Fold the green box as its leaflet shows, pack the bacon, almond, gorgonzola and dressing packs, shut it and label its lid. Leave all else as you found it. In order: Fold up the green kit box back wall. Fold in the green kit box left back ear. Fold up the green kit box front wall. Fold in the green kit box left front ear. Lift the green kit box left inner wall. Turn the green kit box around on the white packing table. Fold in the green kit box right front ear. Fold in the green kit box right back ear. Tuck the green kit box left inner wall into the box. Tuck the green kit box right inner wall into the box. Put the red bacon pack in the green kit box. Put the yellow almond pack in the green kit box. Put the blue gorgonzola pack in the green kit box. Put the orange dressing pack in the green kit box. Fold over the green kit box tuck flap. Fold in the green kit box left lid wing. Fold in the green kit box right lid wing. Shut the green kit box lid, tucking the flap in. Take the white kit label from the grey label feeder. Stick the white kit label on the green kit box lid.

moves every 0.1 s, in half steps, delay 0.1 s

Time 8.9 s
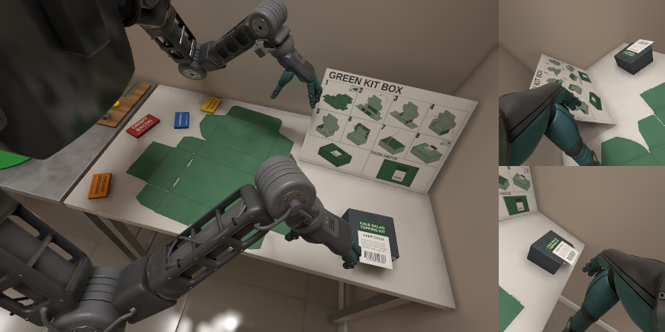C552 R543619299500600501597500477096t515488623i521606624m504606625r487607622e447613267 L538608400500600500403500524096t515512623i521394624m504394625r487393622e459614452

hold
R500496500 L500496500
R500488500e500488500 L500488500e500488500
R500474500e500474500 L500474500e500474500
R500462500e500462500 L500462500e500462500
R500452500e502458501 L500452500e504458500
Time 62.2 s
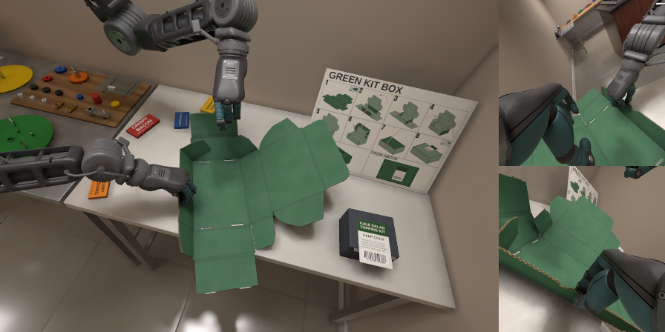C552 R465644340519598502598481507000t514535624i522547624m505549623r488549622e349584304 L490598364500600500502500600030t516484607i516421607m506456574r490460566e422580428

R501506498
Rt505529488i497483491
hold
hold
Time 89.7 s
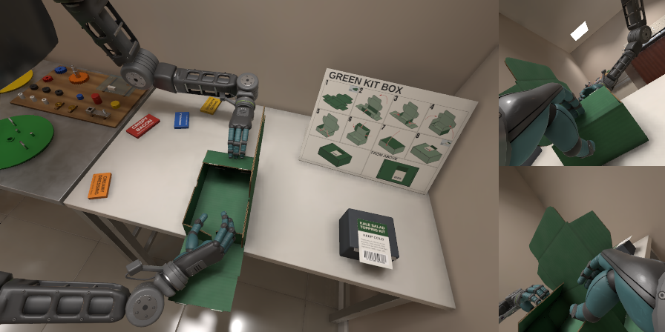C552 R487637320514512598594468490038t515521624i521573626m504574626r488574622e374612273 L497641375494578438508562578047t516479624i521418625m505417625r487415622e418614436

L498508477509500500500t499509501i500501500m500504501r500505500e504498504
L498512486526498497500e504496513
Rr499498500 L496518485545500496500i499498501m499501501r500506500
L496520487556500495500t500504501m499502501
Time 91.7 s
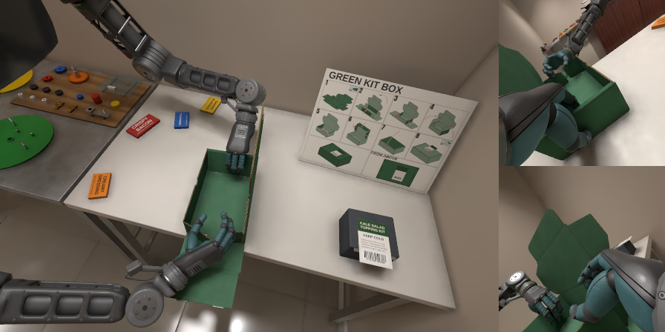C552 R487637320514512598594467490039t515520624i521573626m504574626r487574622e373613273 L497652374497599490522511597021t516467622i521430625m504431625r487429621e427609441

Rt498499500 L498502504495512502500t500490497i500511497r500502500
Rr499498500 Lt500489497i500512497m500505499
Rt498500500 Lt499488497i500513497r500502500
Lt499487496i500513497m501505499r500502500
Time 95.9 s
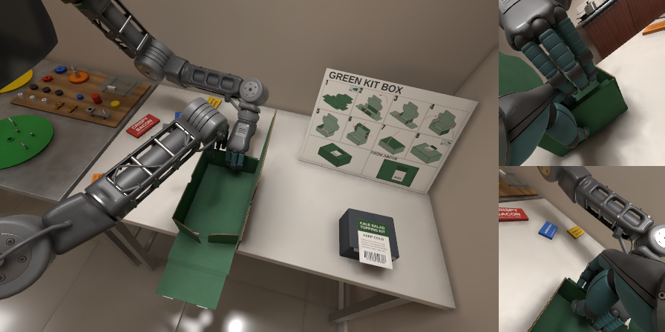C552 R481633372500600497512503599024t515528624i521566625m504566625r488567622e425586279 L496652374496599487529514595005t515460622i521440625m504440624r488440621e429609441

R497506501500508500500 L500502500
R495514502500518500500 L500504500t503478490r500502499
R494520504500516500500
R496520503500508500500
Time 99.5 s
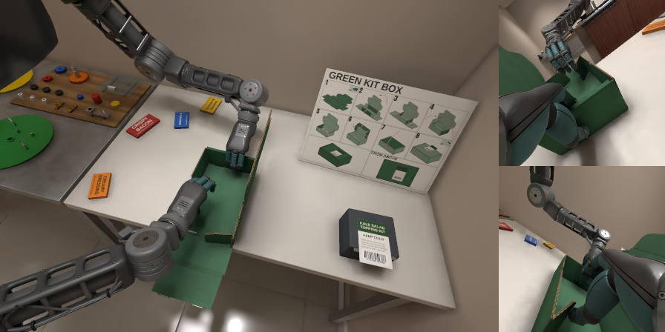C552 R474640337517585550526447580049t515515624i521579625m504578626r488579622e384598252 L496652374496599487529514595003t515459622i521440625m505440625r488440621e429609440

R518476491500512500500t500502501i500498501m500497500r500497500e503486486 L499494497t501500500i500499500m500500499r500501500
R538452461501532498500t501505499i500498500m500498499r500496500 L502488496t501502500i500497500m500498500r500498500
R531432437504548497500t501516497i500492499m500495499 L502484496t501504500i500495500m500496500r500496499
R495438417507550495500t502525494i500486497m500493498r500495500 L499456497t500513501i500489500m500491500r500493499
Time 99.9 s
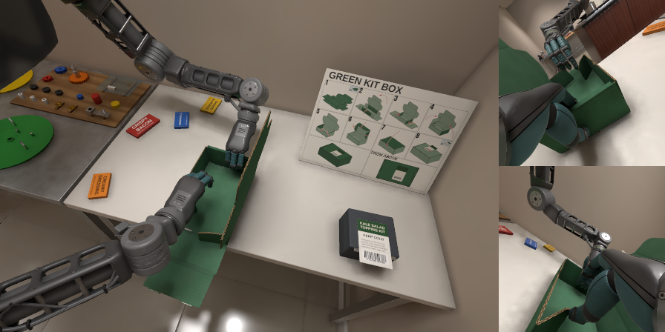C552 R475636337520585549531447579046t515516625i521577626m504576625r488577622e383595249 L496651374496599487529514595007t515461623i521439625m504439625r488438622e429609440

R457466403510542489500i500487498m500493499r500499500 L497418496i500494500m500494500r500494500
R436488403511532487500t499490502i500504501m500501501e375462460 L490412484505498498500t500507501i500499500m500498500r500498501
R440496414511528487500t499482504e381472483 L479440461511494496500
R447496422510524489500 L470466440515492496500e499506470
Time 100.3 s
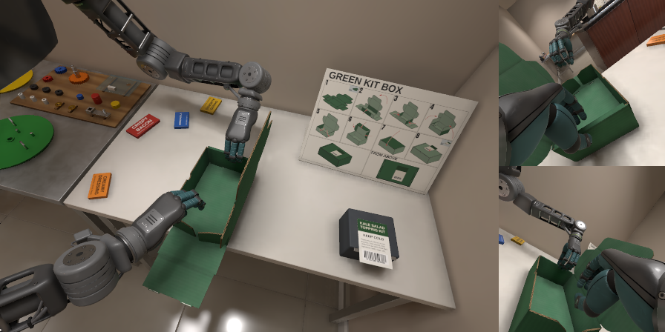C552 R470627318539580545550440563017t516536621i521566624m504570624r488574622e363587238 L496638373497599488528512595026t515473624i521432625m504432625r488432621e431607442

R451506424510524489500 L470492438515492496500
R450518426510524489500 L475520447514492498500t500501500
R449530428510526489500 L479542456513494497500
R449552423511528487500 L485562468
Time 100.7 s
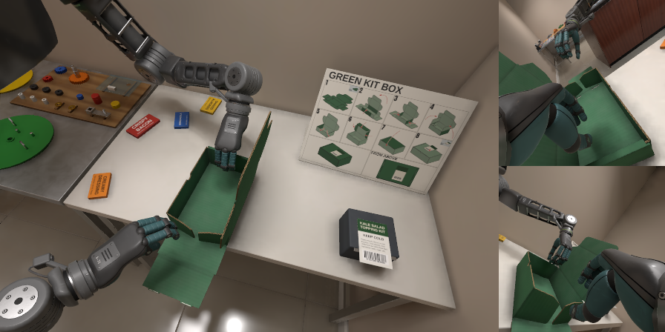C552 R460627301553573543555432549040t515519624i521574625m504574625r488575622e339587244 L490635361500600498523502597024t515473624i521434625m504433625r488433622e431609436

R447578418511530487500e417554622 L494580481503498499500
R445594421511530487500e444550622 L498582495
R449592428510528489500e471544608 L499572497
R468562453506520492500e489530571 L499558497
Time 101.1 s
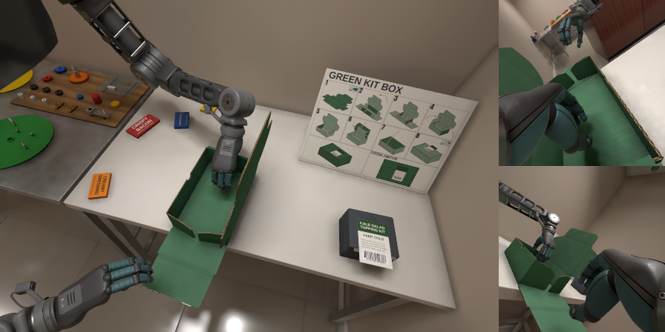C552 R449641284567565535557424532040t515519624i521574625m504574625r488575622e322597267 L488650357500600502521498598025t515474624i521434625m504433625r488433622e428611433

R489526481 L501546498
L503526499
R503500499 Lt499498500
Lt499493499i499500500m500501500
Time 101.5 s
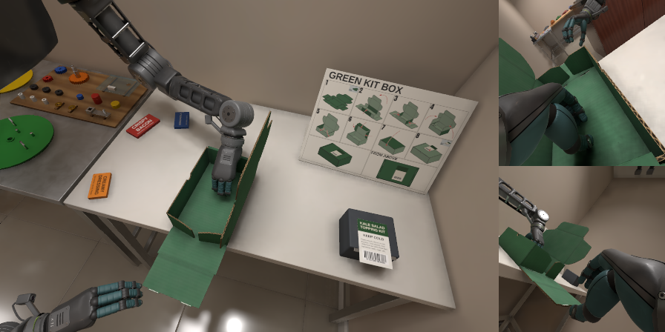C552 R445649278573561531556421524040t515519624i521574625m504574625r488575622e321601276 L488657356500600501521499598024t517474624i521436624m505434624r488433622e427611432

Lt499488498i499503500m500502500
Lt499486497i499504500
hold
Lt499493499
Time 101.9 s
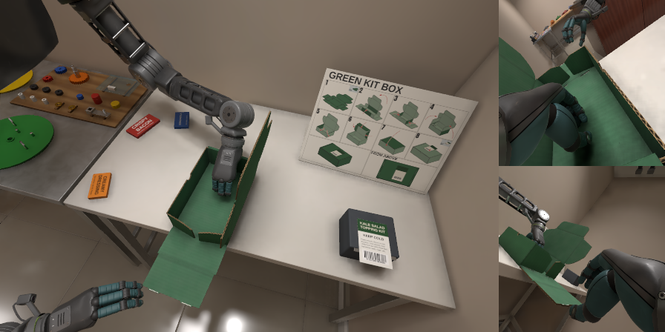C552 R445649278573561531556421525040t515519624i521574625m504574625r488575622e321601276 L488657355500600501521499598012t517465622i521438624m505437624r488433622e427611432

R497498501 L498522513503500499500t499510503i500493502m499495502
Li500491503m499493502
Lt499513503i500490503m499493502
Lt498514503i500490503m499493503
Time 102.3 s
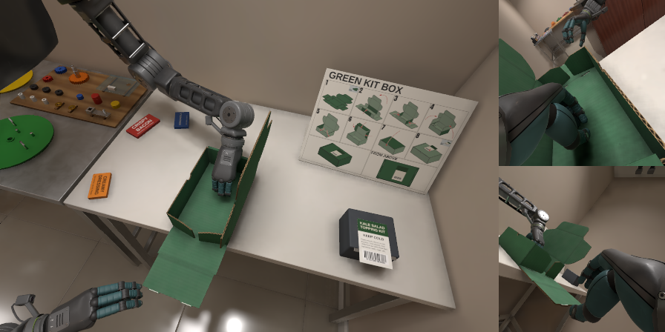C552 R445648278573561531556421525040t515519624i521574625m504574625r488575622e321601276 L488657355500600500522500598012t516464622i521438624m504436624r488433622e427611432

Lt498514502m500494502
L497500501500500500500t498515502i500489502
Lt498514502i500489502m500494502
Li500490502
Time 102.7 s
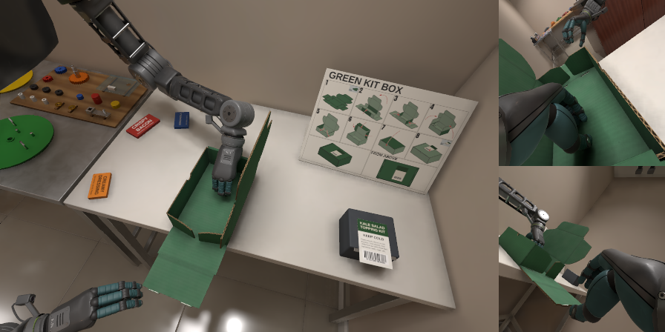C552 R445649278573561531556421525040t515519624i521574625m504574625r488575622e321601276 L488656356500600500522500598030t514476625i521431626m504431626r488433622e427611432

L500504500t500499500i500496501m500500501
Lt501496500i500498501m500501500
L499508502t501494500i500499501m500502500
R500502500 L498520504504500500500i500501500m500503499
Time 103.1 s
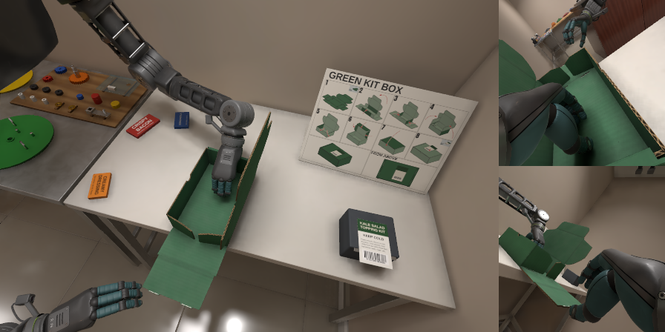C552 R445648278573561531556421525040t515519624i521574625m504574625r488575622e321601276 L488656355500600499522501598032t514477625i521429626m504430626r488433622e427611432

R499504502 L498530508
R498500499 L499500502500500500500t500498499i500501499
L497500501t500497499i499502500
R498498499
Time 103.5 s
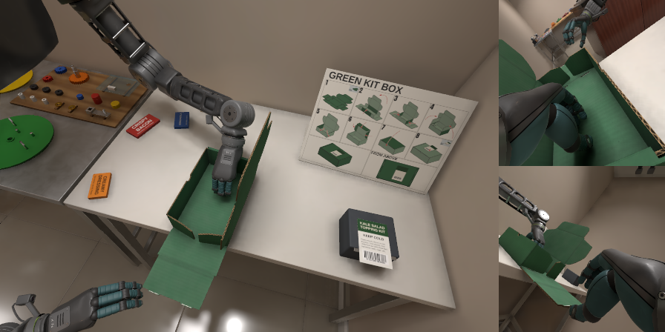C552 R445649278573561531556421525040t515519624i521574625m504574625r488575622e321601276 L488656355500600499522501598027t515474625i521430626m504433625r488433622e427611432

Li500503500
hold
Lt500501500i500502499
R499502502 L500510504503500499500
L500522509505498498500
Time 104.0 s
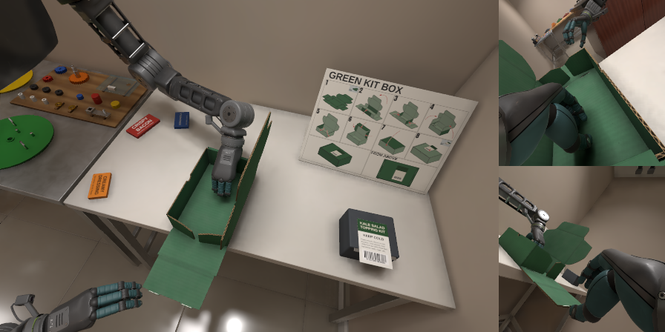C552 R445648278573561531556421525040t515519624i521574625m504574625r488575622e321601276 L488657355500600499522501598025t515473624i521433625m504433625r488433622e427611432

R501502503 L500526509
L499526511
R499502502502500501500 Lt499500501
hold
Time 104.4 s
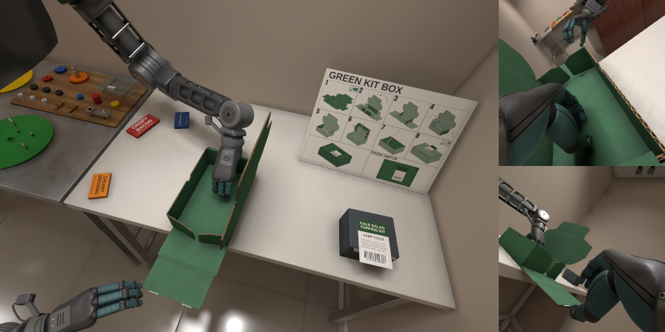C552 R445649278573561531556421524040t515519624i521574625m504574625r488575622e321601276 L488657355500600500521500598025t516473624i522433625m504433625r488433622e427611432

R497502501 Li499501501
R486526506500504500500
R471556513500508500500 Lt498502501m500501501
R462576521500512500500e496518558 Lm500501500
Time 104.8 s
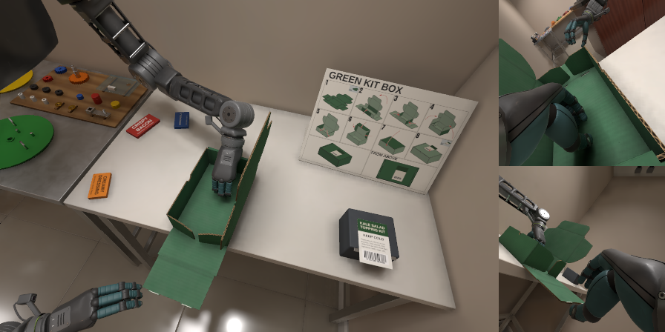C552 R444652278573561530557421523040t515519624i521574625m504574625r488575622e321602277 L488657355500600500521500598024t516473625i522433625m504433625r488433622e427611432

R463578520500512500500e501516556
R480566521500510500500e511518546 Lt498502500
R506548523500508500500 Li499501500
R534528526 Lt498503500
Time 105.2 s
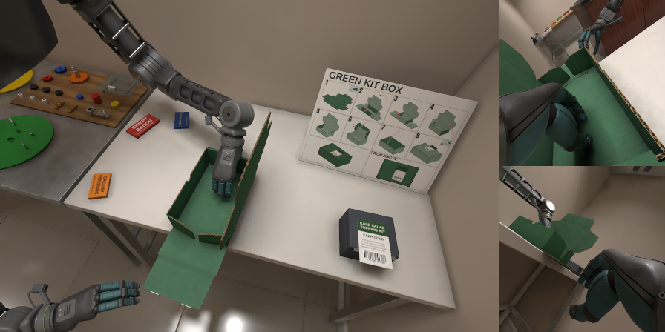C552 R439667282575561524558421518040t515519624i521574625m504574625r488575622e321606289 L488657355500600500521500598024t516472625i521433625m504434625r488433622e427611432

R547512526t500498500i500502500m500502500r500502500
R540504518499496502500m500503500 Li499501500
R525500508499488502500t500497500i500503500m500505500r500503500 Lm500499500
R511474492498480504500t500496500i500504500m500506500r500504500
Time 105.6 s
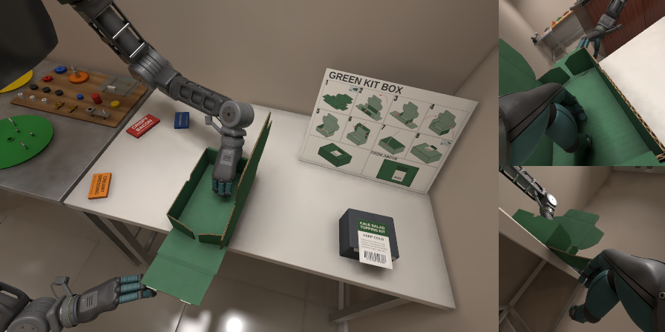C552 R447670287575561525558421519043t515518624i521576625m504575625r488576622e328610291 L488657355500600500521500598024t515473624i521433625m504434625r488433622e427611432

R508436484496472507500i500503500m501506500e492470404
R513404493494466513500t500495500i500505500m501508500r500505500e488448376
R519386507490462515500t500497500i500503500e502434362 Lt498503501i499501501
R530386529489458517500t500494500i500506500m500508499r500506500e531428357
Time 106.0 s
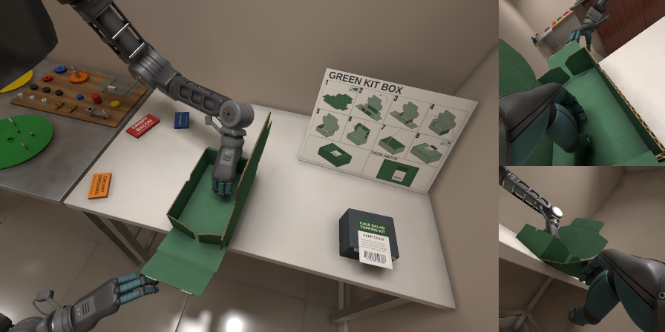C552 R449656285565567537558426534054t515513624i521580625m504583625r488581622e327604274 L488657355500600500521500598024t515473624i521433625m504433625r488433622e427611432

R538396541487456516500m500502500e562428359 Lt498503501
R529432532492468512500e556448405
R511470514m499500500e529476461
R499496506499498502500e504496496 Lt497503500
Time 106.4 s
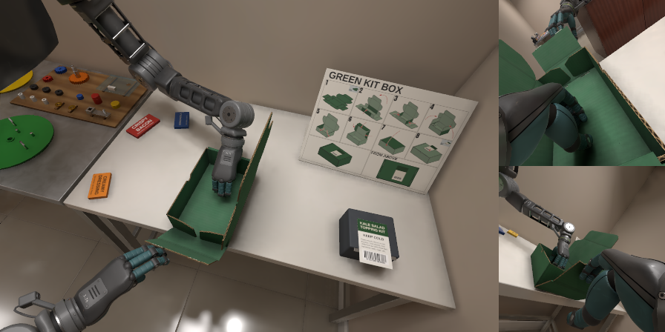C552 R454638292547575546554434553062t515508624i521585625m504586625r488586622e336591248 L489656355500600500521500598024t516473625i521435626m504433625r488433622e427611432

R496502503500500500500e499502502 Li499499500
Rm500499500 Li499499500
hold
R501500503500498500500t500498500i501503500m500501500r500502500 Li500498500
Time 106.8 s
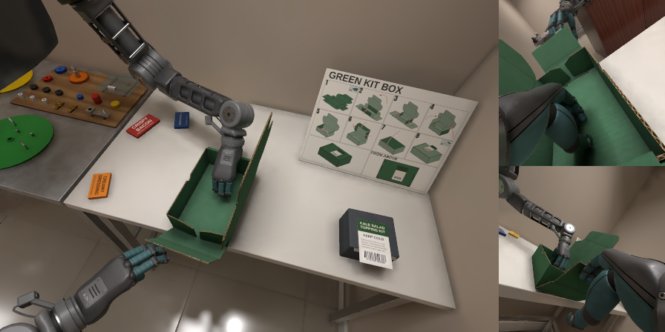C552 R454638292547575546554434553062t515508624i521585625m504586625r488586622e337590247 L488657355500600500521500598024t515473624i520434625m504433625r488433622e427611432

R517480524493484505500 Lt497503501i500498501
R536456549485464513500i501503500e587478452
R553446560476454517500i500503500e615492461 Lm500501500
R556458562472456520500e623516490
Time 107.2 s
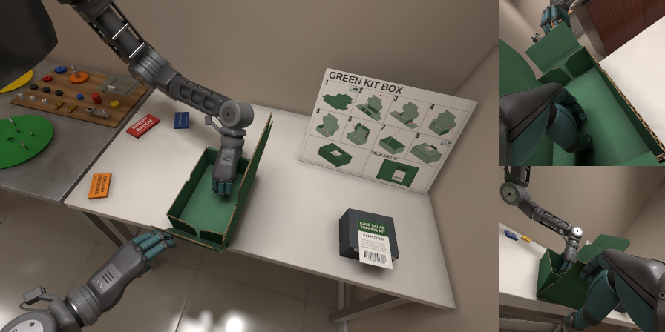C552 R459633298534581548547441566065t515506624i522587625m504587625r488588622e345588242 L489657355500600500521500598024t516473624i521434625m504433625r488433622e427611432

R559482547471460517500e625532518 Li500498501
R564504529474462512500 Lt496504500
R555526519499474502500
R541542521529490492500t500501500i500498500m501500501r500499500
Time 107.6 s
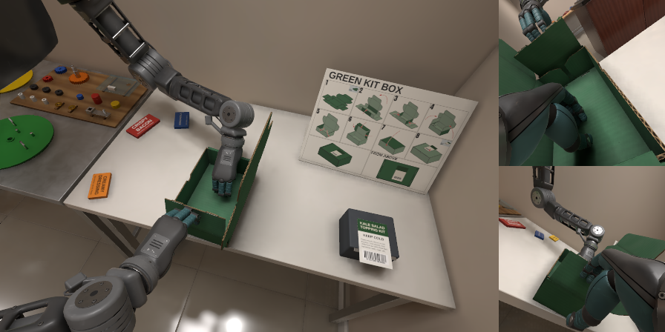C552 R470631307513591538529460587067t515506624i521589625m504587625r488588622e370592243 L489657355500600500521500598024t516473624i521434625m504433625r488433622e427611432

R523552516544510484500t500505500m500499500
R515548510543526481500t500501500i500499500m500499500
R516532513522516491500 Lt497502501
R524514528500492500500t500501500i499498500m500497500r500497500 Lt498502501
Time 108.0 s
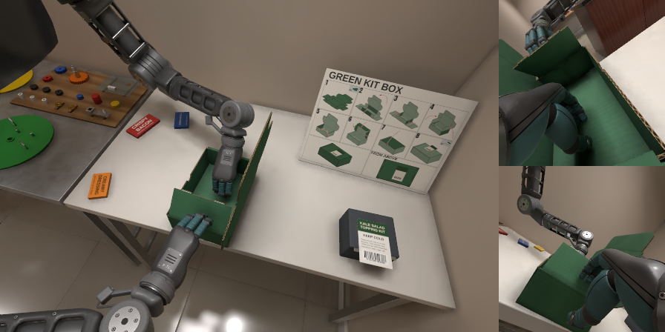C552 R476639310526575560530434569063t515509624i522587625m504586625r488587622e373603255 L489657355500600500521500598026t513475624i521434625m504433625r488433622e427611432

R527502536489482504500t500505500i499496500m500499500 Lt499501501i500497501
R518502536489488504500t501511500i499495500m500498500r500495500
R504508531492496503500t501519498i500490499m500496500 Lt499501500
R503510526495500502500t501523496i500487499m500493500r500495500 Lt500501500
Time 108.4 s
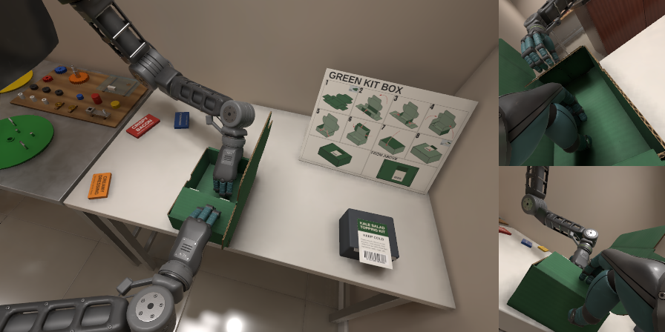C552 R480639316519579559524438575052t515515624i521582625m504583624r488583622e381603258 L489657355501600500521499598025t513474625i521433625m504433625r488433622e427611432

R502512519481500506500t501519496i500487499m500491500
R501516516462500513500t499494501i500498501m500498501r500497500
R503520517447500516500t500497501m500501500r500494500 Lt501500500
R503526517444500519500t500501501i500501500m500502500
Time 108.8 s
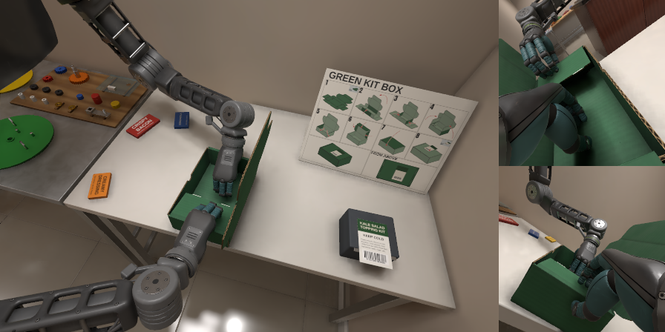C552 R481642318514589543527455585037t515523623i521574625m504576625r488579622e384601257 L489657355501600500521499598026t513475624i521434625m504433625r488433622e427611432

R500526509447502516500t501506500 Lt502499500
R498528504455502513500t501508499i500498500m500498500r500497500 Li500497501
R496528500466500510500t500506499i500497500r500497500
R494526499476500508500i500496500m500498500r500499500 Lt503499500
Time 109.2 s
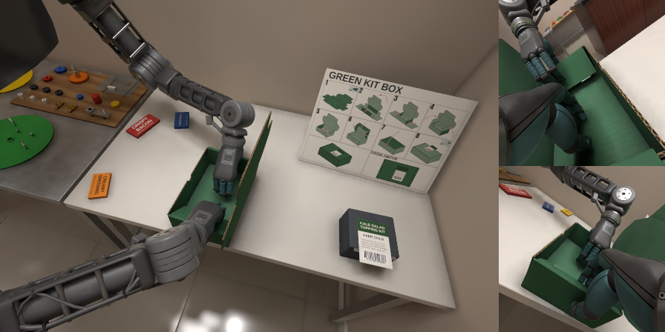C552 R481647319503599510531490595036t516525624i521575625m504577625r488573622e392596254 L489657355501600500521500598026t513474624i521433625m504433625r488433622e427611432

R493520496488500505500i500496499m500498500r500498500
R492514494t500504500i500496500 Lt503499501
R493510492503496499500t500504500i500496500m500498500
R491506491505494498500t500504499i500496500m500498500r500498499
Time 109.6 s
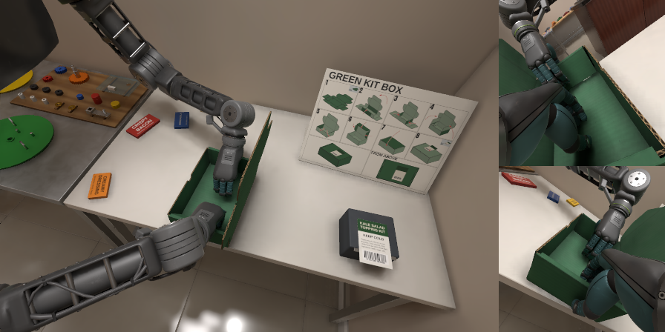C552 R481650318501600502530498595030t516529623i521572625m504575625r488572622e395595255 L489657355501600500521500598025t514473624i521433625m504433625r488433622e427611432

R491504491507490499500t500505499i500494499m500497500r500497499 Lt504500500i500498501
R492502489507488499500t500506499i500493499m500497500r500498500
R493500492507488499500t500506499i500493499m500497500
R493500492504492500500t500506499i500492499m500497500r500499500
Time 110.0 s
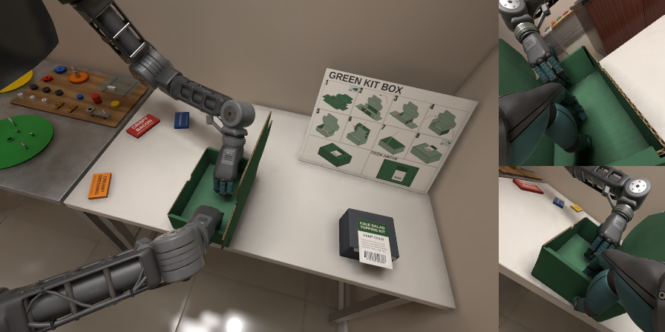C552 R480651317502600507523493597023t516534623i521571625m504572625r488570621e395595255 L489657355501600500521500598025t515473624i521432625m504433625r488433622e427611432

R492502494504490500500t500506498i500489498m500496499r500498500 Li499499501
R492502494507488499500t501507498i500488498m500496499
R493502496507488499500t501508497i500487497m500495499r500498500
R491504496507488499500t501509497i500487497r500498499
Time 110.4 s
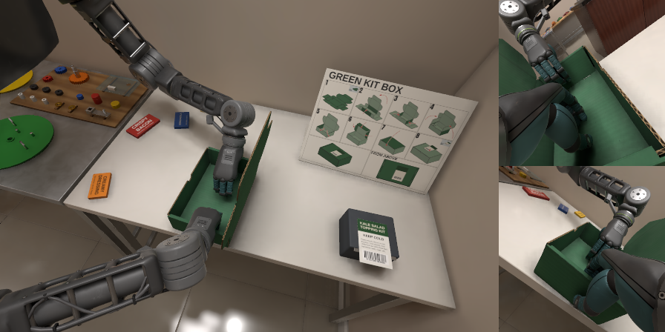C552 R480650316502599512516488598020t516536622i521571626m504570625r488568622e395595255 L489657355501600500521500598025t516473624i521433626m504433625r488433622e427611432

Rt500510497i500486497r500498499
R491504496502496501500t500511496i500485496r500498500
Rt500512496i500484496m501496499
Rt500513495m501495498
R492502498t500514495i500483495r500497499 L492524507
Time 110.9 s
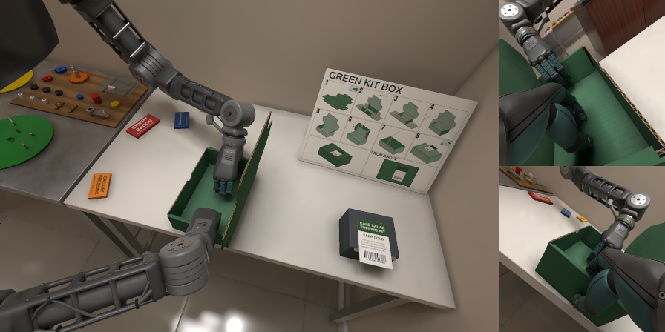C552 R480651316502599514512486598019t516536622i520571626m504569625r488566621e396596256 L489657355501600500521500598025t516473624i521433626m504433625r488433622e427611432

Rt500515494i500482495e503494495 L492486507t501499500
R492498498 L488438505i500500501
R495498497t500518493i501481495m500494499 L476404486503504499500t499499500i500502500
Rt500520493 L459400466503508499500t498500500i500502499
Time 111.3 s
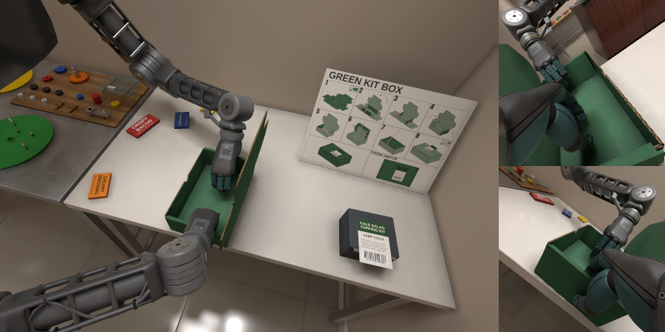C552 R479651316502599514512486598018t516536622i520569625m504568624r487565621e396595255 L487649356500600501521499598025t517473624i521432627m504433625r488433622e427611433

Rt501521491 L436420445503512499500
Rt501523490i499482494m500495498 L423440430503512499500e509498478
L425460413503510499500e519494471
L436476403e538482474
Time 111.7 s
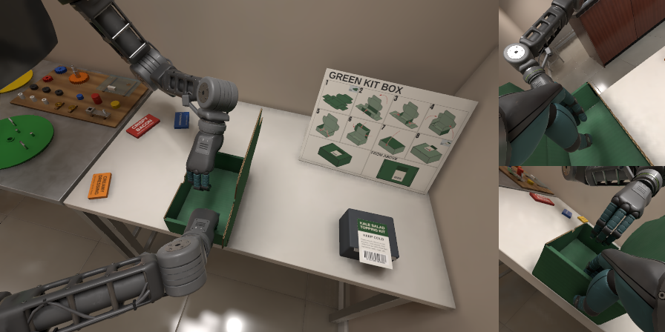C552 R479650316502599514512486598017t516536623i521568626m504567625r487565621e396595255 L474633344502600503529496596024t515472624i521434625m504433625r488433622e429610430

L454496408e545474478
L471516423e545474482
L487520453e527484487
L496512482e511494496
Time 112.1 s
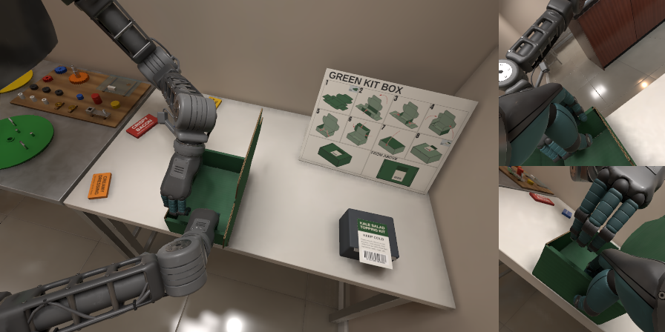C552 R479650316502599514512486598017t516536623i521568625m504567625r487565621e396595255 L466633327502600504530495595024t515472624i521434625m504433625r488433622e437606425

hold
hold
hold
L501500498
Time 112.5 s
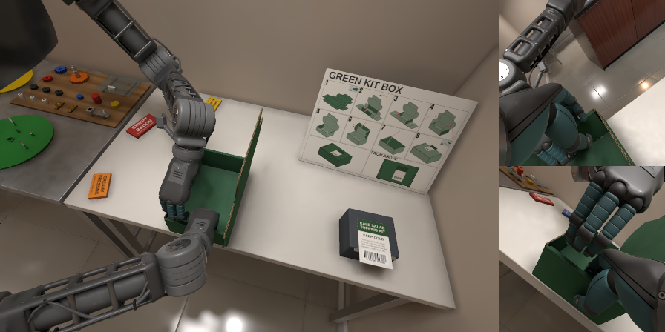C552 R479650316502599514512486598017t516536623i521568625m504567625r487565621e396595255 L465634326502600504530496595024t515472624i521434625m504433625r488433622e439605425

hold
hold
hold
R499502502
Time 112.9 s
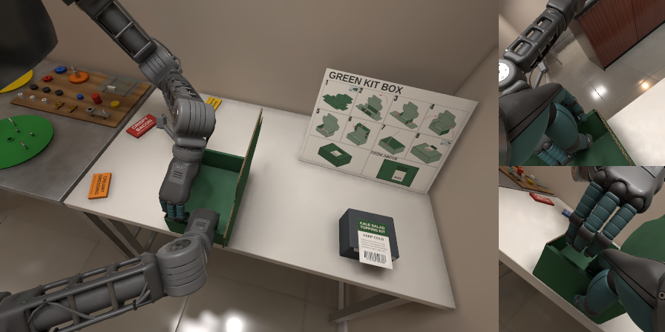C552 R479650316502599514512486598016t516537622i521568625m504567624r487565621e396595255 L465634326502600504530496595024t515472624i521434625m504433625r488433622e439605425

hold
hold
Rt501512496i500490498m500497500r500499500
R501504503t500501500i500499500m500499500r500499500
R501510503495500502500t500498500i500502500m500502500r500502500
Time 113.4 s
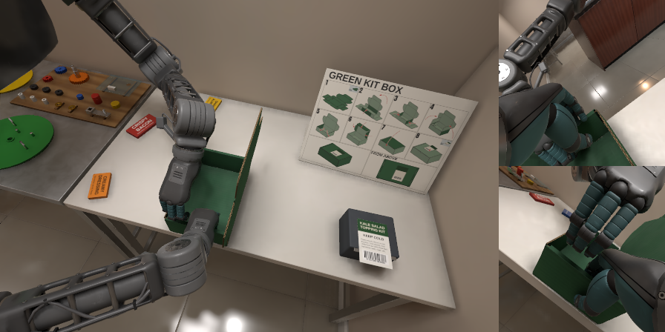C552 R479650316502599514512486598017t516536622i521568625m504567625r487565621e396595255 L465634326502600504530496595024t515472624i521434625m504433625r488433622e439605425

R501516503489500504500t500498500i500503500m500503500r500503500
R501520503487500504500
R501518503489500504500
R500510500493500501500
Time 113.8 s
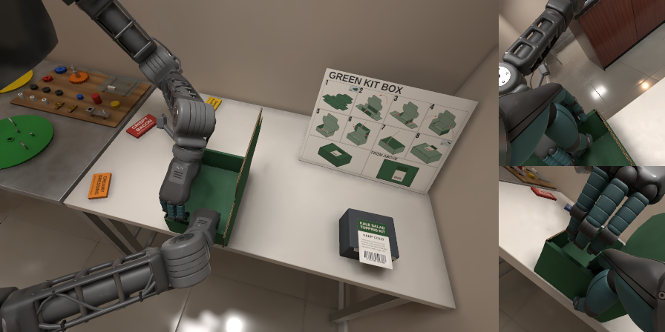C552 R479653317500600507512493599023t515533623i521572626m504570625r487568621e398595256 L465634326502600504530496595024t515472624i521434625m504433625r488433622e439605425

hold
Rt500501499i500498499m500500499
Rt500499500i500496499m500499500r500498501
Rt501510497i500490498m500496499
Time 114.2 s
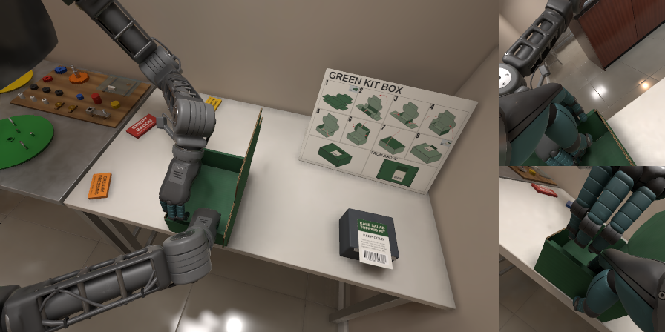C552 R479654317500600505512495599024t516533623i521572625m504571624r487568621e398595256 L465634326502600504530496595024t515472624i521434625m504433625r488433622e439605425

Rt502521493i499485497m500493499
Rt503525491i499485496m500493498
Ri499485496r501495498
R498502499503500499500i500484496m500493498r501494498
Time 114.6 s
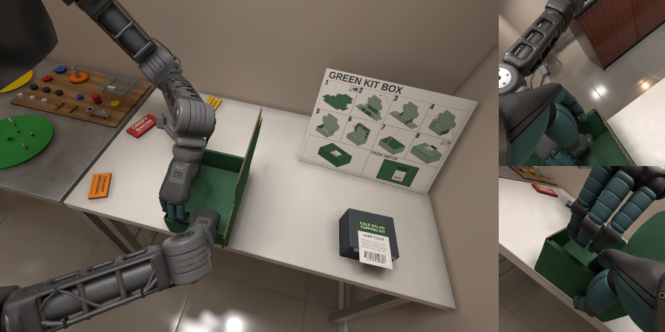C552 R479654316500600505512495599019t516535623i520569625m504568624r487567622e398595256 L465634326502600504530496595024t515472624i521434625m504433625r488433622e439605425

R498502499504500500500t502522491m500493498
R500500496508500497500i500484496m500493498
R500500496513500497500
R498500495515500496500
